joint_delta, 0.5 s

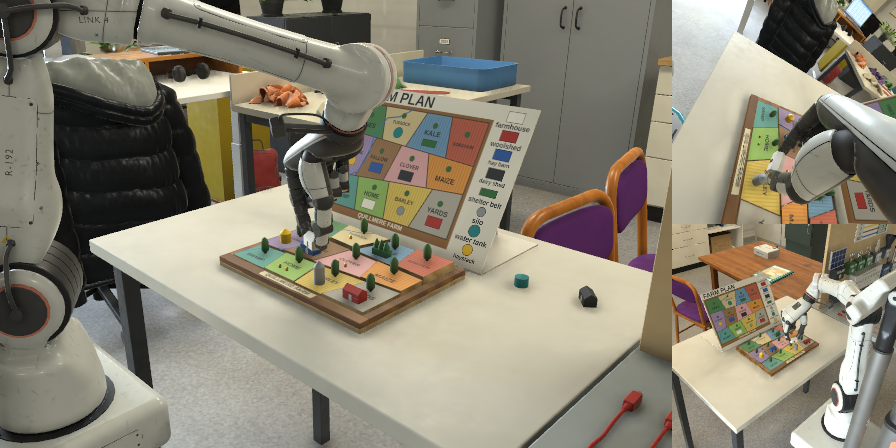R joints 34 1 108 5 99 -143, 460 -120 902, 1 -2 -100, 34 94 -1, 16, tips 21 39 177, 22 90 178, 9 64 89, -14 61 80, -31 60 73. Torso joints 315. Base. Camera -195 -837 1284, 66 67 -35, 71 -70 -1

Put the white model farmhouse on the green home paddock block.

R414513527458540379485t501510498i501491498m500500500r500500500l501499500 B500500500
